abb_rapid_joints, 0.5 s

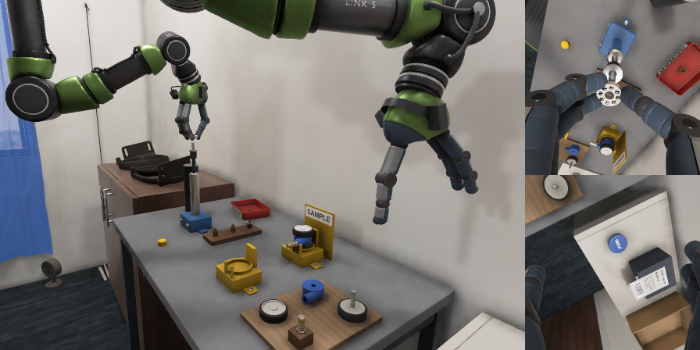R joints 9 48 38 -6 -112 -10, 705 -327 240, 24 -3 -97, 97 1 24, 126, tips 0 -75 146, 12 74 147, -12 74 147. L joints 2 -7 127 -21 -88 -148, 435 265 284, -4 -4 -100, 78 62 -5, 13, tips 0 15 144, 12 -13 146, -12 -16 147. Torso joints 771. Base. Camera 354 -679 366, 29 93 -21, 96 -29 1
T_ROB_R: MoveAbsJ [8.7,48.5,38.3,-6.1,-112.3,-9.6], vmax, fine, tool0;
T_ROB_R: g_MoveTo 126.1;
T_ROB_R: Set_thumb [0.0,-74.9,145.6];
T_ROB_R: Set_index [11.5,73.6,146.7];
T_ROB_R: Set_middle [-11.5,73.6,146.7];
T_ROB_L: MoveAbsJ [1.8,-7.4,126.9,-20.6,-88.2,-148.4], vmax, fine, tool0;
T_ROB_L: g_MoveTo 12.7;
T_ROB_L: Set_thumb [0.0,15.0,144.4];
T_ROB_L: Set_index [11.5,-13.3,146.4];
T_ROB_L: Set_middle [-11.5,-16.2,146.5];
Set_torso [770.5];
Set_base [0.0,0.0,0.0];

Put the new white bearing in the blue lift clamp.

T_ROB_R: MoveAbsJ [8.7,48.4,38.4,-6.1,-112.3,-9.6], vmax, fine, tool0;
T_ROB_L: MoveAbsJ [1.9,-8.3,126.3,-21.2,-86.8,-148.1], vmax, fine, tool0;
T_ROB_L: g_MoveTo 0.0;
T_ROB_L: Set_thumb [0.0,-0.3,137.8];
T_ROB_L: Set_index [11.5,-1.3,141.3];
T_ROB_L: Set_middle [-11.5,-1.9,141.5];
